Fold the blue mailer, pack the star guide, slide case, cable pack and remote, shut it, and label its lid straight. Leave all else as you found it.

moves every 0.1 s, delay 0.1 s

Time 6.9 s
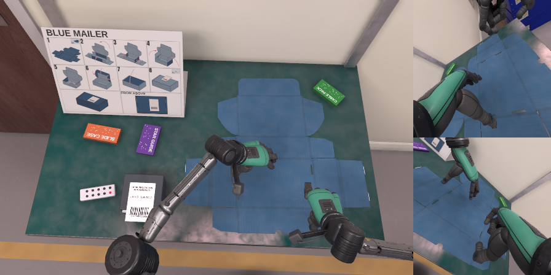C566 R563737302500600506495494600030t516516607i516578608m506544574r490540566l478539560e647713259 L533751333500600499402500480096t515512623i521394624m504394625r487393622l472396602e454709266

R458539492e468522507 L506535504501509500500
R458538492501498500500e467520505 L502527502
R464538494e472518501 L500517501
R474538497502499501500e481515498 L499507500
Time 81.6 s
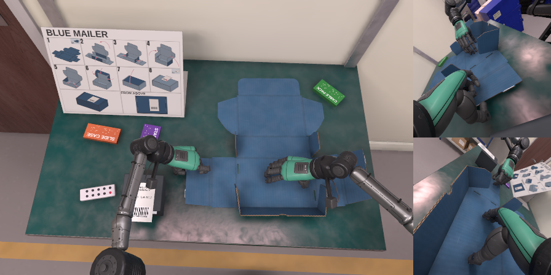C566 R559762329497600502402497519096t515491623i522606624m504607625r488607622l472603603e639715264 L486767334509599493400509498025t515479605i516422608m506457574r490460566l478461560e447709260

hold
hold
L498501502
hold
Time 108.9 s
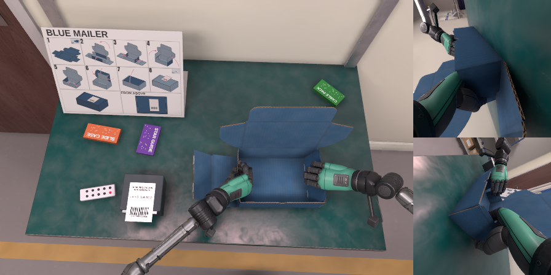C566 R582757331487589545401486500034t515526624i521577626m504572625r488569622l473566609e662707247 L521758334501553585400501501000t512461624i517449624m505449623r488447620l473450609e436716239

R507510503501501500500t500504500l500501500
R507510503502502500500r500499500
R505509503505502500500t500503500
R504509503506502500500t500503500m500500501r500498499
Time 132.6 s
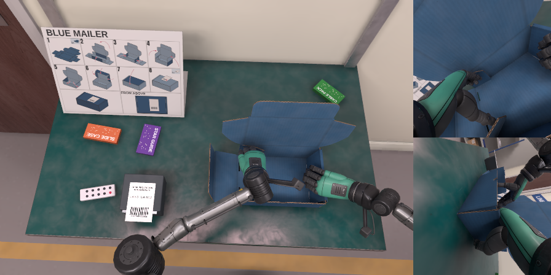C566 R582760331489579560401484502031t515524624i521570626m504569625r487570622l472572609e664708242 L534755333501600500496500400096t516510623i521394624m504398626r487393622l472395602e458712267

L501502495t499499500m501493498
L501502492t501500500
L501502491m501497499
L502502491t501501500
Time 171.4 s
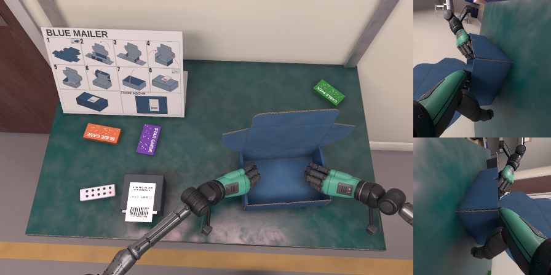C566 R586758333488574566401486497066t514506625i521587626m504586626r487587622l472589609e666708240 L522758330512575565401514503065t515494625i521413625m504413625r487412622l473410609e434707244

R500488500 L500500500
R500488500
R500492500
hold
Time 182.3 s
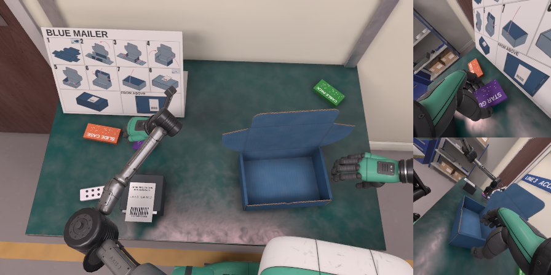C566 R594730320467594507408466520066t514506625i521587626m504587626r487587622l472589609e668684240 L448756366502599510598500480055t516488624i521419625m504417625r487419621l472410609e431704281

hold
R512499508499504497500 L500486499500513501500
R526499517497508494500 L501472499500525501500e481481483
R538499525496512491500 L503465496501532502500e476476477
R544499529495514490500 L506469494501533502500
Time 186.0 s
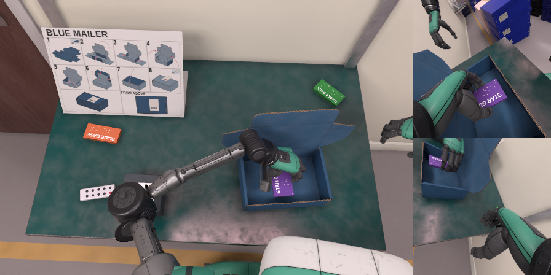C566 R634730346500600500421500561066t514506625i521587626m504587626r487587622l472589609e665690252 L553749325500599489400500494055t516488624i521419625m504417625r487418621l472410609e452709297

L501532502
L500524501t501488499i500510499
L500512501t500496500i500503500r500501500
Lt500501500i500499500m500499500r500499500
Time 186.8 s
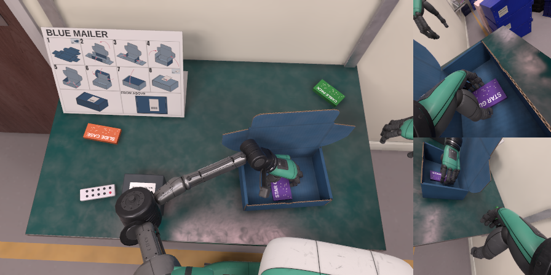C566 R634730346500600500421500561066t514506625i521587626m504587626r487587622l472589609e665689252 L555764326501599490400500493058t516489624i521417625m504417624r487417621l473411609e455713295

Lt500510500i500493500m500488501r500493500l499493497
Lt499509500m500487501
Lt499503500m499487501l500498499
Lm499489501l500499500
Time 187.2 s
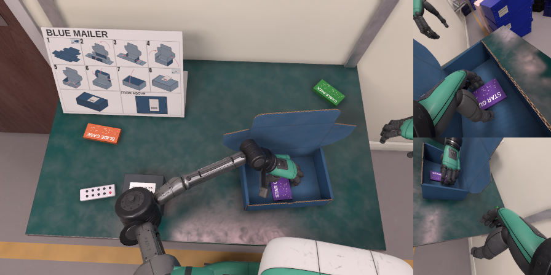C566 R634730346500600500421500561066t514506625i521587626m504587626r487587622l472589609e665689252 L555764326501599490400500493072t515498624i521410625m504411624r487410622l473407608e455713295

Lt500498500m499491501l499500500
hold
Lm500495501
hold
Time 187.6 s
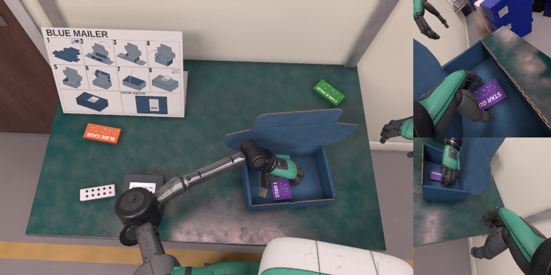C566 R634730346500600500421500561066t514506625i521587626m504587626r487587622l472589609e665689252 L555764326501599490400501493076t515498624i521409625m504404625r487409621l472408608e455713295

Lm500498501
L499493499m500500501
L497478498m500501501
L495459498m500504500
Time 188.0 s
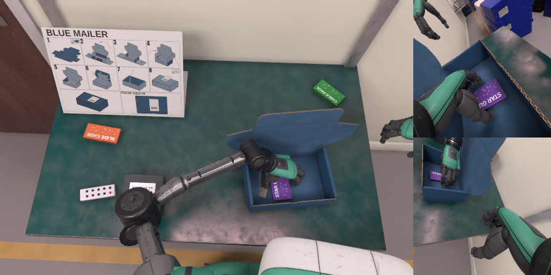C566 R634730346500600500421500561066t514506625i521587626m504587626r487587622l472589609e665689252 L555763326501599490400500493077t515497624i521409625m504401626r487409621l472407608e455713295

L492446498m500507500
R500499499 L481445497500500500500t500498500i500502500m500503499r500502500l501502501
L464453496501500500500m500504500e469478491
L447469495502500500500t500499500i500501500m500500499e457481479
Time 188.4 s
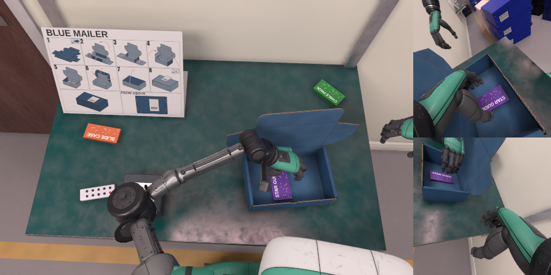C566 R634730346500600500421500561066t515506625i521587626m504587626r487587622l472589609e665689252 L551744325501600490400500493074t515497624i521410625m504407626r487409621l472408608e450706296

L436485496502500500500t500495500i500502500m500502500e452485468
L432497496502500500500t500499500i500501500m500502500e452487459
L431500497502500500500t500496500i500502500
L431501497503500501500t500501500i500499500m500503500
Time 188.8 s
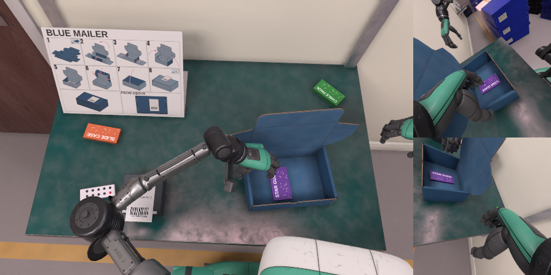C566 R634730346500600500421500561066t514506625i521587626m504587626r487587622l472589609e665689252 L527736324501600494400500493068t515493624i521412625m504409625r487411621l473409609e432700284

L430502497503500501500i500499500
L430502498503500501500i500499500
L430502501502500500500
L431503508502494500500
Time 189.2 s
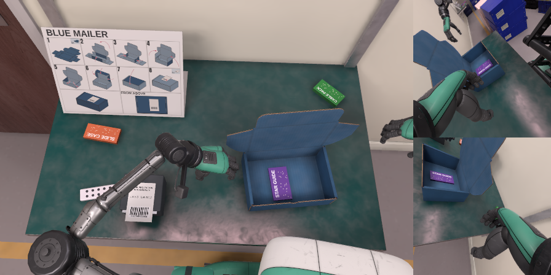C566 R634730346500600500421500561066t514506625i521587626m504587626r487587622l472589609e665689252 L500737323500600498400500493068t515494624i521411625m504411625r487411621l473410609e418692265

L433503517501485500500
L436503525500477500500
L439503532499472500500
L441504536499471500500
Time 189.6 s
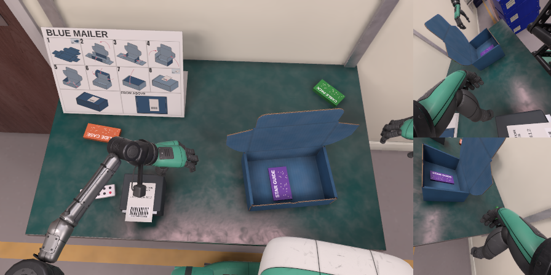C566 R634730346500600500421500561066t514506625i521587626m504587626r487587622l472589609e665689252 L476738328501600500402501480068t515494624i521411625m504411625r487411621l473410609e412683251

L442504537499471500500
L442504537500471500500
L442504537500470500500
L443504537500470500500
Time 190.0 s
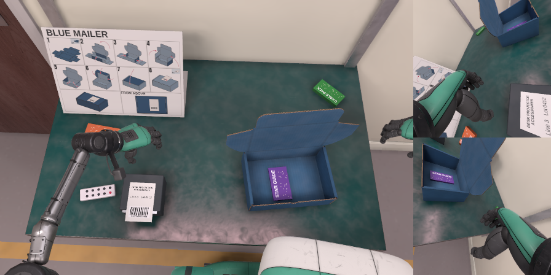C566 R634730346500600500421500561066t514506625i521587626m504587626r487587622l472589609e665689252 L449740344502600499421501439068t515494624i521411625m504411625r487411621l473410609e412683251

L443503538500471500500
L443503538500471500500e506510521
L443505538500470500500
L450512533500473500500
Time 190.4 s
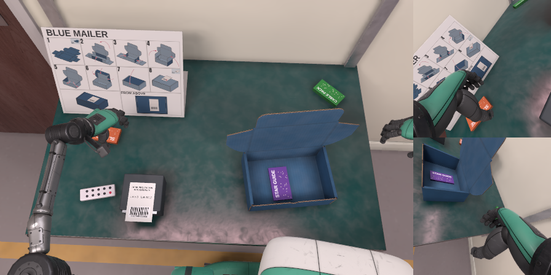C566 R634730346500600500421500561066t514506625i521587626m504587626r487587622l472589609e665689252 L426742360503600498452500412068t515494624i521411625m504411625r487411621l473410609e414687257

L462525526500480500500
L476532517500488501500
L490534509
L498525503501498501500
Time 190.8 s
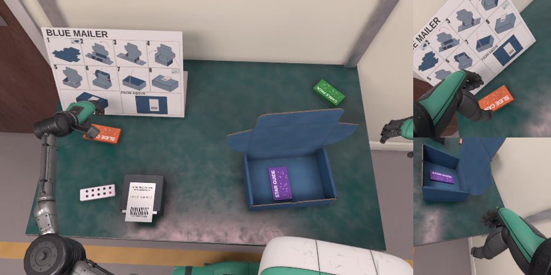C566 R634730346500600500421500561066t514506625i521587626m504587626r487587622l472589609e665689252 L410750370504600499479500402068t515494624i521411625m504411625r487411621l473410609e418692266

L501512501
hold
L501500500
hold
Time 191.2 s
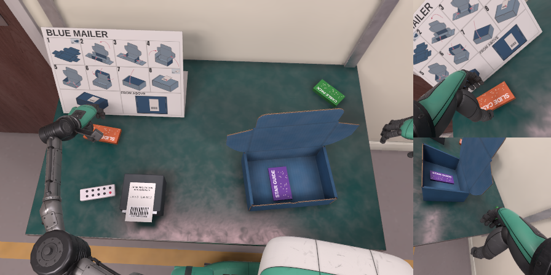C566 R634730346500600500421500561066t514506625i521587626m504587626r487587622l472589609e665689252 L409757371503600500481500402068t515494624i521411625m504412625r487411621l473410609e419695267

L500506500
L501516500
L501523499
L500523500500499500500
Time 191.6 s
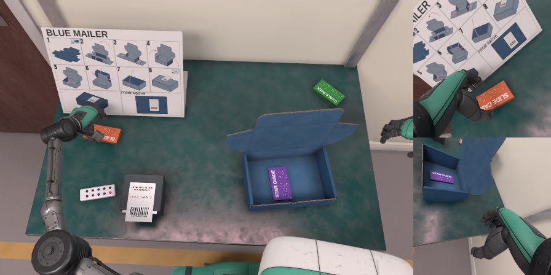C566 R634730346500600500421500561066t514506625i521587626m504587626r487587622l472589609e665689252 L409759371503600500481500402068t515494624i521411625m504411625r487411621l473410609e420696268

L500515500
L500507500
hold
hold
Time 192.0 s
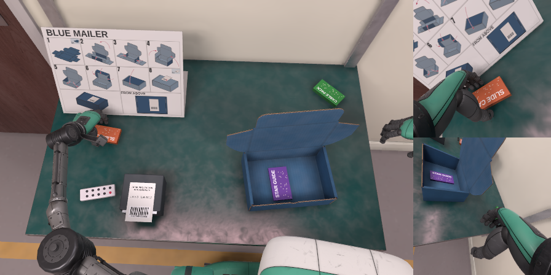C566 R634730346500600500421500561066t514506625i521587626m504587626r487587622l472589609e665689252 L409766371504600500482500402068t515494624i521411625m504412625r487411621l473410609e421698269

Lt500495500i500505500m500505500r500505500l500505500
hold
Lt500495500i500505500m500505500r500505500l500504500
Lt500495500i500505500m500505500r500505500l499505500
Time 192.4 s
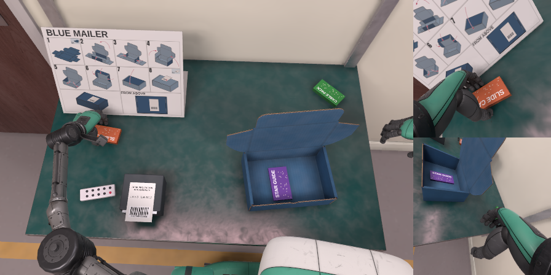C566 R634730346500600500421500561066t514506625i521587626m504587626r487587622l472589609e665689252 L409766371503600500482500402062t515492624i521415625m504415625r487414621l473414609e421698269

Lt500496500i500505500m500505500r500505500l500506500
Lt500496500i500505500m500505500r500505500l500505500
Lt500496500i500505500m500505500r500505500l500505500
Lt500496500i500505500m500505500r500505500l500505500
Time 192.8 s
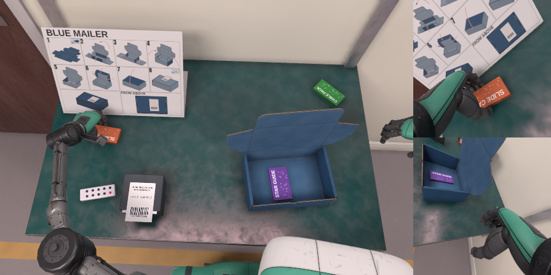C566 R634730346500600500421500561066t514506625i521587626m504587626r487587622l472589609e665689252 L409766371503600500482500402051t515487624i521421625m504421625r487421622l473420609e421698269

Lt500501500i500505500m500499500r500505500l500505500
Lt500494500i500502500m500501500r500501500
Lt500486498i500504499m500502499r500501500l500501500
Lt501479497i500507499m500505499r501501500
L500498500t500481497
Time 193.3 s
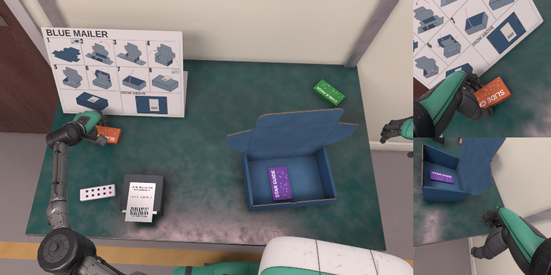C566 R634730346500600500421500561066t514506625i521587626m504587626r487587622l472589609e665689252 L409766371503600500482500402049t515487625i521423626m504423625r487423622l473426609e421698269

L500494500t500482497i500511498m500507498l500502500
L500488500r500503499
L500482499
L500479499m501506499
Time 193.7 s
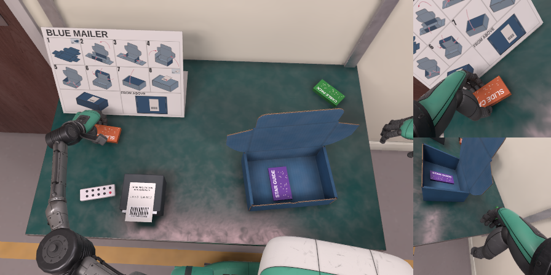C566 R634730346500600500421500561066t514506625i521587626m504587626r487587622l472589609e665689252 L410764371504600500482500402048t516486624i521423625m504423625r488423622l473427609e420697268

L500478499
L501483500
L500490500
hold
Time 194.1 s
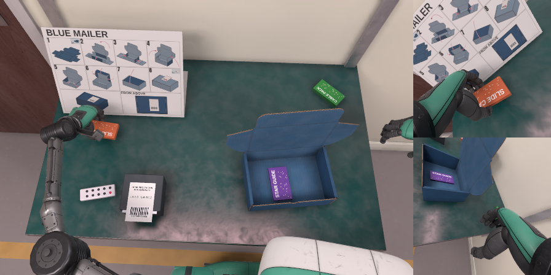C566 R634730346500600500421500561066t514506625i521587626m504587626r487587622l472589609e665689252 L409756371503600500482500402048t516486624i521423625m504423625r487423621l473427609e419695267

hold
hold
L501484499500505500500e499493501
L503468498500510500500e498489501
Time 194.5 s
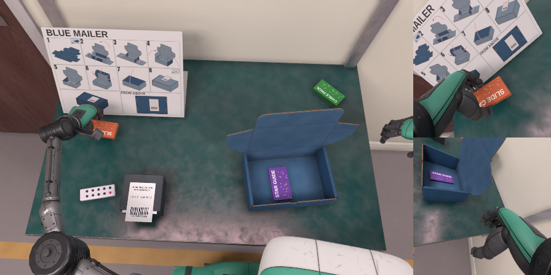C566 R634730346500600500421500561066t515506625i521587626m504587626r487587622l472589609e665689252 L409755371503600500481500402048t516486624i521423625m504423625r487423621l473427609e419694267

L512456492500516500500e496486496
L524459485500520500500
L539470476501522501500
L551486469500521501500
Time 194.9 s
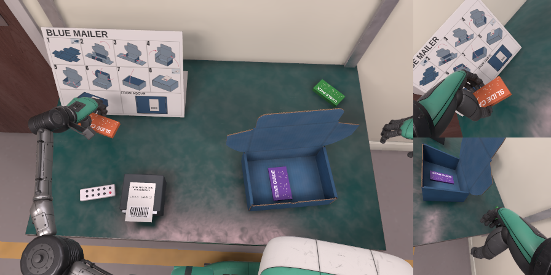C566 R634730346500600500421500561066t514506625i521587626m504587626r487587622l472589609e665689252 L416739367503600500459501409048t516486624i521423625m504423625r487423621l473427609e417689265

L558497465500520500500
L559500465500520500500
L559501465499520500500
L559501466499520500500
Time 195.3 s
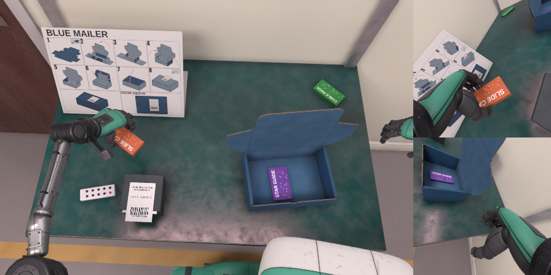C566 R634730346500600500421500561066t514506625i521587626m504587626r487587622l472589609e665689252 L438737353501600500435501424048t516486624i521423625m504423625r487423621l473427609e413684254

L559501466499519499500
L559501465500519500500
L559501465500520500500
L559501465500520500500
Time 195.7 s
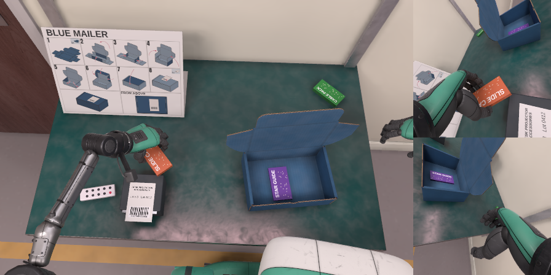C566 R634730346500600500421500561066t514506625i521587626m504587626r487587622l472589609e665689252 L458737341501600499419500441048t516486624i521423625m504423625r487423621l473427609e412681250

L559501465499520499500
L559501465500519500500
L560501466500519500500
L560501468500519500500e508516525
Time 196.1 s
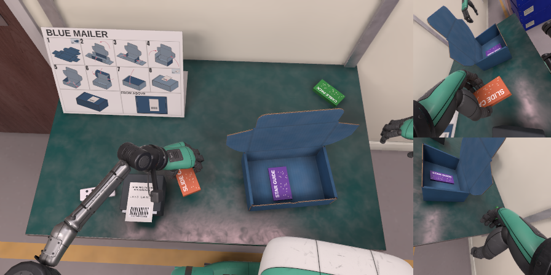C566 R634730346500600500421500561066t514506625i521587626m504587626r487587622l472589609e665689252 L485737325500600500405500469048t516486624i521424625m504423625r487423621l473427609e412683251

L562500476499517500500e512522535
L564499486499514500500e520528546
L566499499499509500500e529531553
L566499509499504499500e538528556
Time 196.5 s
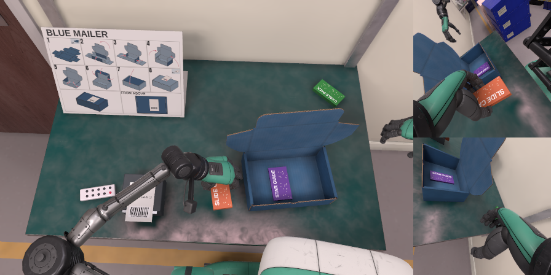C566 R634730346500600500421500561066t515506625i521587626m504587626r487587622l472589609e665689252 L510737316499600499400499491048t516486624i521424625m504423625r487423621l473427609e417692264

L565498516498500499500
L564499519
L562504521499500500500
L559513520
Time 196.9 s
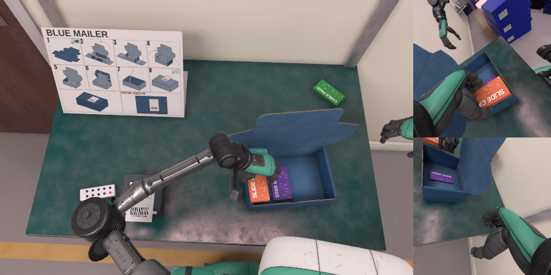C566 R634730346500600500421500561066t514506625i521587626m504587626r487587622l472589609e665689252 L536737323500600497400500492048t516486624i521424625m504423625r487423621l473427609e435702286

L546530515
L530544511500499499500t499481497m500506499e526516508
L515548507
L506543505501499499500
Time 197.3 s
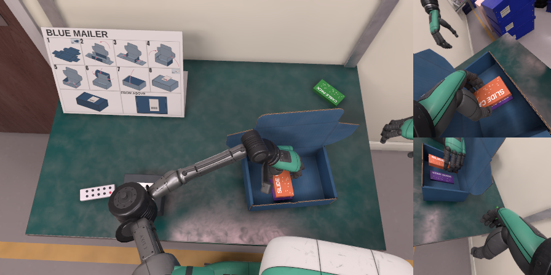C566 R634730346500600500421500561066t514506625i521587626m504587626r487587622l472589609e665689252 L554750328500600496400499492048t516486624i521424625m504423625r487423621l473427609e452708297

L501533502
L500523501t500486498i500507499m500504499r500502500
L500512501t500495500i500502500m500501500r500501500
Lt500501500i500499500m500499500r500499500l500499500
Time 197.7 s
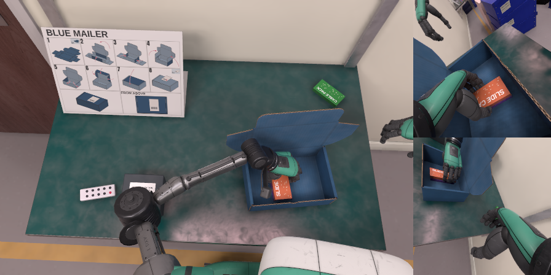C566 R634730346500600500421500561066t514506625i521587626m504587626r487587622l472589609e665689252 L555761328500600496400500492048t515486624i521424625m504423625r487423621l473427609e454713295

Lt500501500i500498500m500498500r500498500l500498500
Lt500501500i500498500m500497500r500497500l500497500
Lt500502500i500497500m500497500r500497500l500497500
Lt500505500i500494500m500494500r500494500l500493500
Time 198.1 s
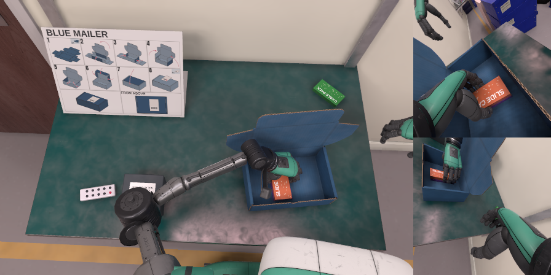C566 R634730346500600500421500561066t514506625i521587626m504587626r487587622l472589609e665689252 L555762328501600497400500491052t515489624i521422625m504421625r487421621l473425609e454713295

Lt500507500i500492500m500490500r500492500l500485500
Lt500504500i500493500m500492500l500487500
Lm500496500
hold
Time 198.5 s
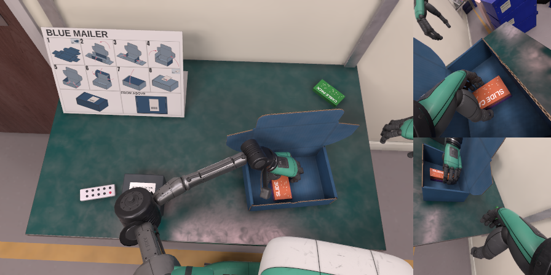C566 R634730346500600500421500561066t514506625i521587626m504587626r487587622l472589609e665689252 L555762328500600497400500491067t515494624i521413625m504412625r487413621l472410609e454714295

Lm500501500
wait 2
L498484499
L497468498
L493452498
L487448496t500497500i500504500m500503500r500503500l500502500
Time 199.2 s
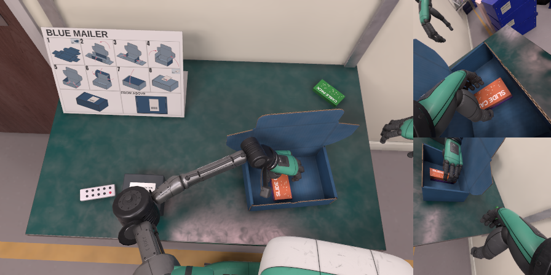C566 R634730346500600500421500561066t514506625i521587626m504587626r487587622l472589609e665689252 L554758328500600497400500491066t515494624i521413625m504412625r487412621l472410609e453711295

L471452495t500495500i500506500m500505500r500505500l500504500
L454464493t500495500m500505500r500505500l500504500e463480484
L441481493500500500500i500502500m500501500l500503500e454483472
L436493493501500500500t500491500i500504500m500502500e452486463
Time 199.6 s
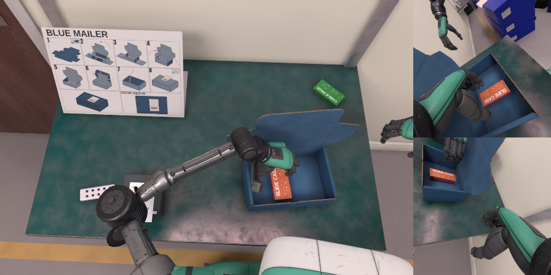C566 R634730346500600500421500561066t514506625i521587626m504587626r487587622l472589609e665689252 L543738327500600497400500491058t515490624i521418625m504417625r487416621l473414609e444704293

L434500493t500499500i500501500m500501500e455487457
L433501494500500500500t500493500i500504500m500503500e459483454
L433501494500500500500t499503500i500498500m500501500
L433502494501500500500
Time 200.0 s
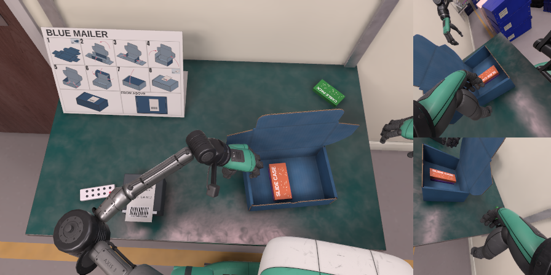C566 R634729346500600500421500561066t514506625i521587626m504587626r487587622l472589609e665689252 L517736324501600499400500491051t515486624i521420625m504418625r487417621l473416609e425698277

L433502494
L433503495501498501500t500502500
L434503495500487501500
L436503496500475500500
